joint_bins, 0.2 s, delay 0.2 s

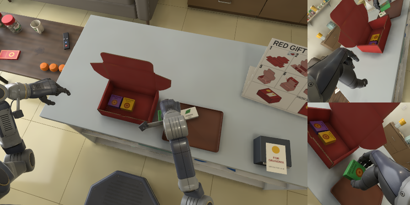R joints 54 41 -63 110 39 -86 7, 487 -190 123, 0 -1 -100, 93 36 -1, 54, tips 15 13 124, 21 82 125, 4 82 126, -12 81 121, -27 78 109. L joints 54 31 -27 107 59 -104 -41, 444 269 154, 10 -10 -99, -70 70 -15, 41, tips 15 -8 124, 15 -85 125, 7 -44 74, -10 -40 66, -21 -39 59. Torso joints 588. Base. Camera 202 -251 952, 37 14 -92, 26 -96 -4

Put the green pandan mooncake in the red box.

87 139 130 114 105 117 176 102 128 128 128 128 128 128 128 128 128 128 128 128 128 128 128 128 128 128 128 128 128 128 109 128 128 128 128 128 128 128 128 128 128 128 128 128 128 128 128 128 128 128
